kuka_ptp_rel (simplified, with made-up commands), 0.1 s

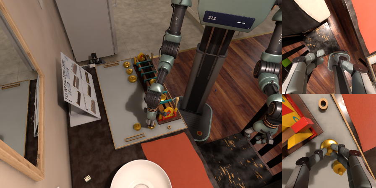R joints 17 2 62 2 -79 -8, 501 -252 802, 0 0 -100, 99 13 0, 7, tips 0 -13 146, 12 12 147, -12 11 147. L joints 21 3 87 2 -108 94, 523 260 967, -1 1 -100, 8 -100 -1, 24, tips 0 21 145, 12 -20 147, -12 -20 146. Torso joints 875. Base. Camera 1083 -114 1800, -60 -21 -77, -33 94 0

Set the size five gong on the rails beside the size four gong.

R: PTP_REL {A1 -0.04, A2 -0.03, A3 0.16, A4 -0.03, A5 -0.10, A6 0.02}
R: GRIP(0.0)
R: SET_thumb({thumb_x 0.0, thumb_y 5.1, thumb_z -2.2})
R: SET_index({index_x 0.0, index_y -3.4, index_z -1.3})
R: SET_middle({middle_x 0.0, middle_y -3.1, middle_z -0.9})
L: PTP_REL {A1 -0.02, A2 0.01, A3 0.05, A4 0.01, A5 -0.01, A6 0.00}
L: GRIP(24.2)
